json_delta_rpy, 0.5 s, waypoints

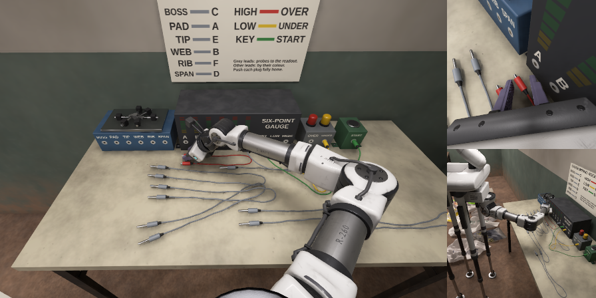R 729 335 819, 14 66 -74, 99 -6 14, 32. Base. Head 20 44. Camera 247 28 1372, 68 24 -69, 34 -94 0

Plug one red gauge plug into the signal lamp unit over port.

{"arm": {"position": {"x": 0.0, "y": -1.0, "z": 4.3}, "rotation": {"roll": -0.1, "pitch": 0.0, "yaw": -0.5}, "grip": 0.00}, "base": {"forward": 0.2, "left": 0.1, "turn_left": 0.0}}
